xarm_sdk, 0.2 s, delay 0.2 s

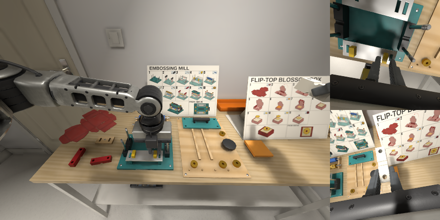R 368 -394 316, 63 0 -78, 0 -100 0, 20. L 354 36 90, 0 0 -100, -1 -100 0, 21. Base. Head 0 37. Camera 127 0 442, 80 0 -61, 0 -100 0
right.set_servo_cartesian([368.3, -394.4, 316.0, -180.0, -39.1, -0.2])
right.set_gripper_position(152)
left.set_servo_cartesian([353.6, 36.2, 89.6, 179.9, -0.2, -0.8])
left.set_gripper_position(161)
base.move(0.0, 0.0, 0.0)
head.move(-0.1, 37.3)

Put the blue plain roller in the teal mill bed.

right.set_servo_cartesian([368.1, -394.4, 316.3, -180.0, -39.1, -0.2])
right.set_gripper_position(0)
left.set_servo_cartesian([374.1, 38.8, 131.9, 179.8, 0.0, -7.8])
left.set_gripper_position(385)
head.move(-0.2, 37.3)
